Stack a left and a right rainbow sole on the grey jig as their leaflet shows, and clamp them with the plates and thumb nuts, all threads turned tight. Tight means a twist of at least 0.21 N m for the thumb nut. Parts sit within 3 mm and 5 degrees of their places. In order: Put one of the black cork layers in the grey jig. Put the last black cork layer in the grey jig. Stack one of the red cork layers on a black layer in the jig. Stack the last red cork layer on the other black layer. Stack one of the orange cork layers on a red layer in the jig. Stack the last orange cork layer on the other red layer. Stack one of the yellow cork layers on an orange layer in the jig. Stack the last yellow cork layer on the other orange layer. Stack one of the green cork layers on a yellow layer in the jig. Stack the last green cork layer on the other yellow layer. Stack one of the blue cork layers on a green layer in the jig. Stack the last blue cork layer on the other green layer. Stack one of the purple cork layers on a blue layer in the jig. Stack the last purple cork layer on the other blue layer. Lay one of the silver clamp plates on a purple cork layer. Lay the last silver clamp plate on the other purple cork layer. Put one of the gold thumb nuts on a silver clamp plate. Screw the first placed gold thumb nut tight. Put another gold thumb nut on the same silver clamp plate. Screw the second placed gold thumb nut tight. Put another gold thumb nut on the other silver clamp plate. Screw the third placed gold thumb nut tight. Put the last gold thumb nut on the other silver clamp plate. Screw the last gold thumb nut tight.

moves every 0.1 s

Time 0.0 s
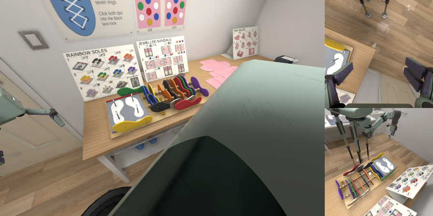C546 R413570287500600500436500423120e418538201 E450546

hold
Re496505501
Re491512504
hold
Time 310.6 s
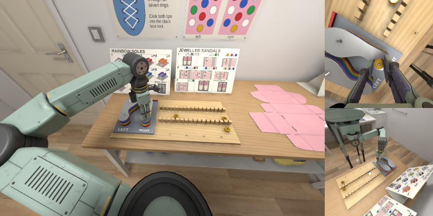C545 R478602341500600500537500407025e419557275 E503545

R500499499500557500500e500502501
R500499499500557500500e501496499
R500499500500558500500e500501501
R500499500500556500500e500501501
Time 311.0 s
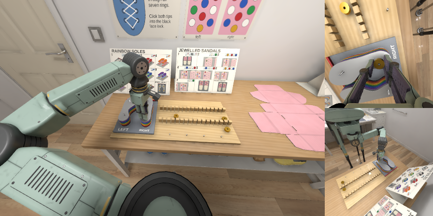C545 R478602341501600500456500410025e419557275 E503545

R500499500500558500500e500501501
R500499500500558500500e500497499
R499499500500557500500e500499500
R499499500500556500500e500498499
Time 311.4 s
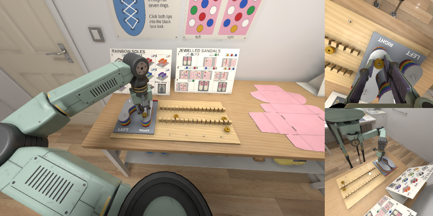C545 R478602341500600500404500473025e419557275 E503545

R499499500501556500500e501500500
R500499500501557500500
R500499500500553500500
R500499500500533500500
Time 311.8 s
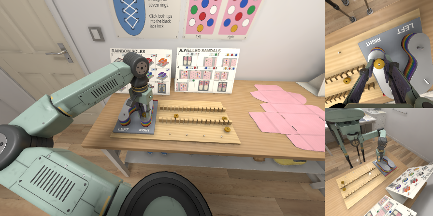C545 R479602341500600500413500549025e418560276 E503545

R500499501500513500500
hold
hold
R500499500501498500510
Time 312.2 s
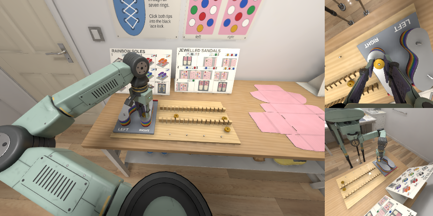C545 R478602341500600500415500553025e418562277 E503545

R500500500501492500509
R500500500500474500500e501487495
R500501500500455500500
R499500500500445500500
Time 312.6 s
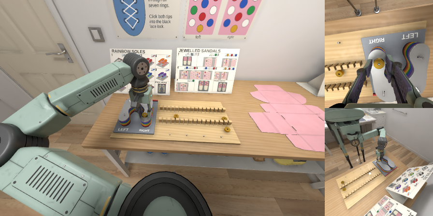C545 R478602341500600500400500509034e419558275 E503545

R500500500500443500500
R500500500500443499500e506476491
R500500500500442499500e505479491
R500499500500443500500e502492497
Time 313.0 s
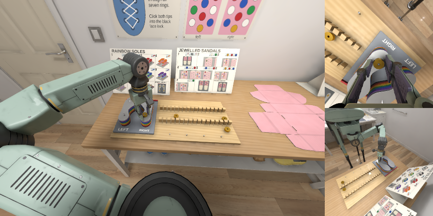C545 R478602341500600500426500432034e421548272 E503545

R500500500500443500500e501497499
R500500500500442500500e500500500
R500500500500443500500e501497499
R500500500500443500500e500500500
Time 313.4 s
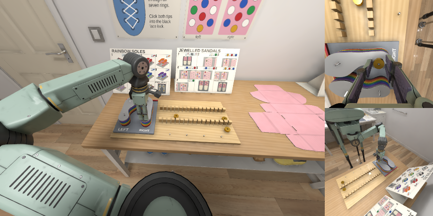C545 R478602341500600500502500400034e421547272 E503545

R500500500500443500500e499504501
R500500500500444500500e499502500
R500500500500443500500e500500500
R500500500500442500500e501497499
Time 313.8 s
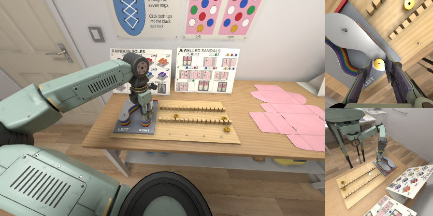C545 R478602341500600500576500435034e421548272 E503545

R500500500500443500500e500500500
R500500500500444500500e500499499
R500500500500443500500e499504501
R500500500500442500500e501498499
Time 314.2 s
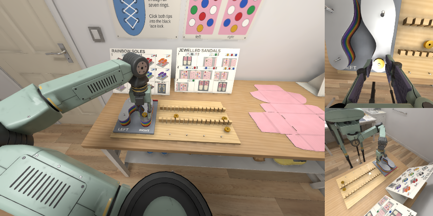C545 R478602341500600500599500512034e421547272 E503545

R500500500500443500500e500501501
R500499500500443500500e500500501
R500500500500443500500e499504502
R500500500500443500500e501498500
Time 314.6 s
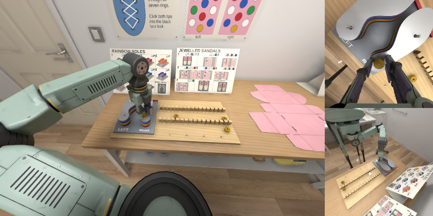C545 R478602341500600500558500582034e421548272 E503545

R501500500500444500500e501499500
R500500500500443500500e501497499
R500500500500443500500e500500500
R500500500500443500500
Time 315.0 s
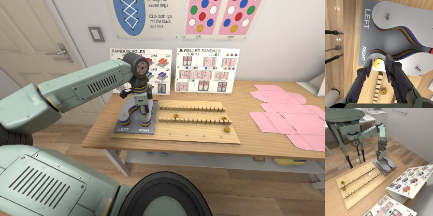C545 R478602341500600500478500597034e421547271 E503545

R500500500500447500466e505484495
R500500500500468500500
R500500500500494500500
R500500500500524500500
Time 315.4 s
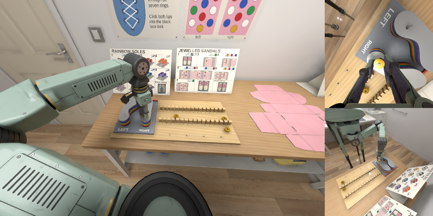C545 R479602341500600500448500585026e422543270 E503545

R499500500500546500500
R499500500500556500500
R499500501500557500500e493527509
R500500501500558500500
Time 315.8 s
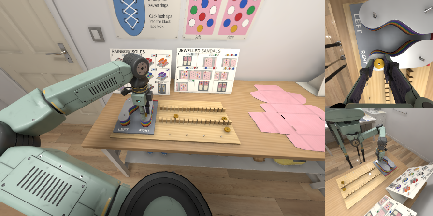C545 R478602341500600500525500597025e420552273 E503545

R500500501500557500500
R500500501500557500500e499506503
R500500501500557500500e500501501
R500500501500557500500e501496499
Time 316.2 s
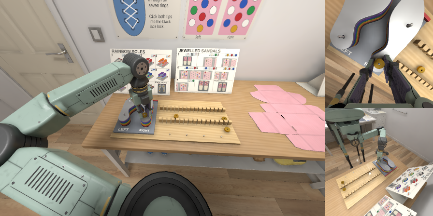C545 R478602341500600500589500546025e419557275 E503545

R500500501500557500500
R500500501500557500500e500499500
R501499501500557500500e500500501
R501499500500557500500e501495499
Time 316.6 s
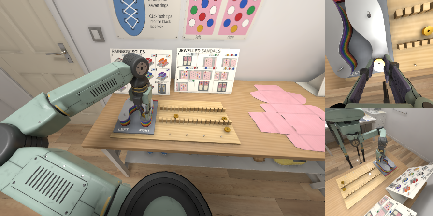C545 R478602341500600500594500466025e419557275 E503545

R501499500500557500500e500500500
R501499500500558500500e501496499
R501499500500558500500e500501501
R501499500500556500500e500500501
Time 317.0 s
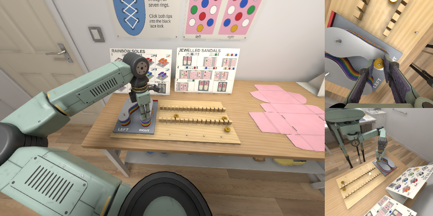C545 R478602341500600500537500407025e419557275 E503545

R501499500500556500500e499501500
R501499499500558500500e500498499
R501499499500558500500e500499499
R500499499500556500500e500498498
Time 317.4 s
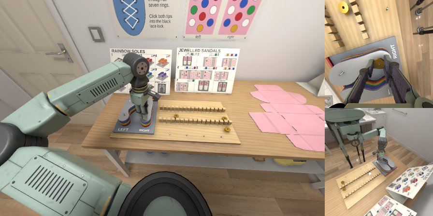C545 R478602341500600500455500411025e419557275 E503545

R500499499500557500500e500499499
R500499499500557500500e499504501
R500499499500556500500e500500500
R500499499500557500500e500500500
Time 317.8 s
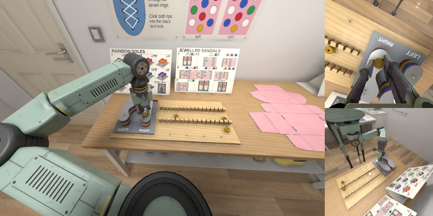C545 R478602341500600500403500474025e419557275 E503545

R500499499500556500500e500497498
R499499499500556500500
R499499500500553500500e498513504
R499499500500534500500
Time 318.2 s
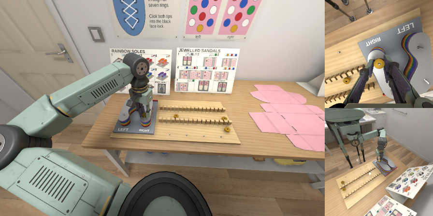C545 R479602341500600500413500549025e418560276 E503545

R499499500500513500500
hold
hold
R499499500500498500510
R499500500500492500509
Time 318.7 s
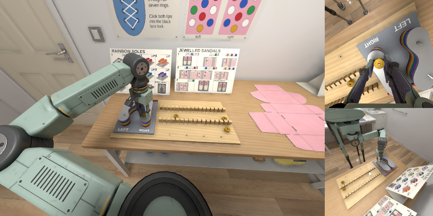C545 R479602341500600500415500553025e418561276 E503545

R499500500500473500500
R500500500500454500500
R500500500500446500500
R500500500500443500500e505475491
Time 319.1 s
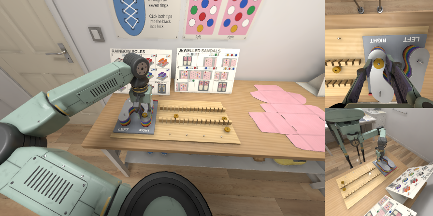C545 R478602341500600500400500499034e419555274 E503545

R500500500500442499500
R500499500500443499500
R500500500500443500500e502493498
R500500500500443500500e499504502
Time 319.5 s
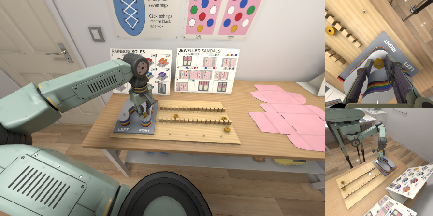C545 R478602341500600500434500425034e421547272 E503545

R500500500500443500500e499502500
R500500500500443500500e500500500
R500500500500443500500e501497499
R500500500500443500500e500500500
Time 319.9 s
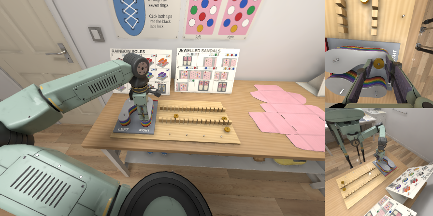C545 R478602341500600500512500401034e421547272 E503545

R500500500500443500500e500499499
R501500500500443500500e499504502
R500500500500444500500e500499499
R500500500500443500500e499502500
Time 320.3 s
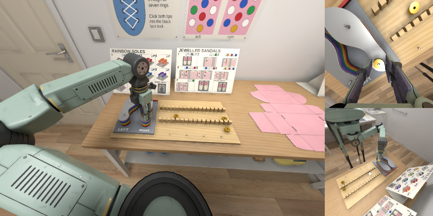C545 R478602341500600500582500442034e421547272 E503545

R500499500500443500500e500500500
R500500500500443500500e499503501
R500500500500442500500e500498498
R500500500500447500466e500502501
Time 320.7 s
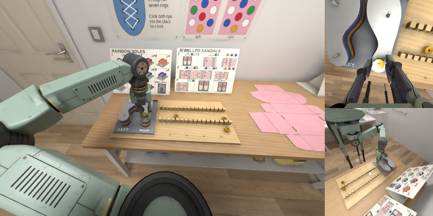C545 R478602341500600500597500523034e421548272 E503545

R500500500500469500500
R500500500500495500500
R500500500500524500500
R500500500500545500500
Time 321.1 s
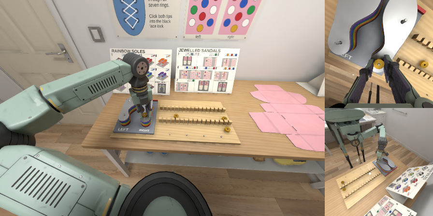C545 R478602341500600500593500535026e420550272 E503545

R500500500500556500500e495525510
R500500500500557500500
R500500500500556500500e499505502
R500500500500556500500e500498499
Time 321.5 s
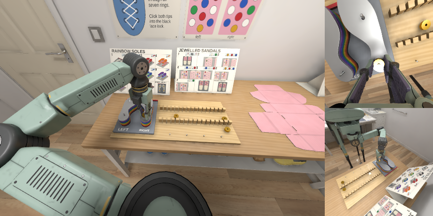C545 R478602341500600500589500455025e419557275 E503545

R500500500500556500500e500497498
R500500500500557500500
R500500500500557500500e500500500
R500500500500556500500e499500499
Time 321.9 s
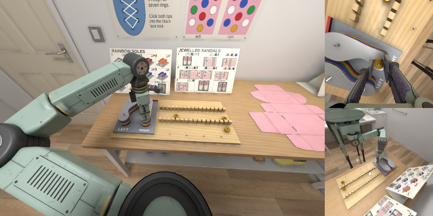C545 R478602341500600500527500404025e419557275 E503545

R500500500500558500500e500496498
R500500500500558500500e500500500
R500500500500559500500e500497498
R500499500500559500500e500502501
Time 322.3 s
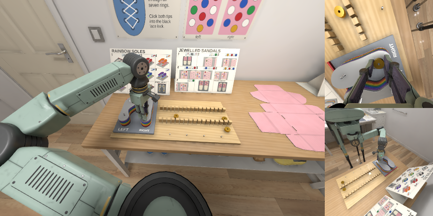C545 R478602341500600500447500415026e419557275 E503545

R500499499500558500500e500501500
R500500499500557500500e500501500
R499500500500558500500e500498499
R500500501500554500500e501498501
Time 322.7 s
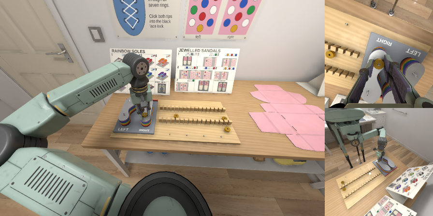C545 R478602341500600500402500482026e419557275 E503545

R500500500500535500500
R499500500500514501500
hold
hold
